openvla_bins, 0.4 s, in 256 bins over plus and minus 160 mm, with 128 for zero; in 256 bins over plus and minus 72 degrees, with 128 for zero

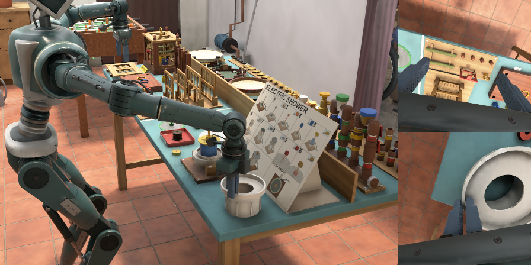R 95 171 1355, 0 91 41, 54 -35 76, 7. L -334 -335 2085, 0 91 41, -39 -37 84, 110. Base. Camera 791, 0 -91 -41

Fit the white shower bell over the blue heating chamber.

128 122 125 128 128 128 0 128 128 128 128 128 128 255 128 128 128
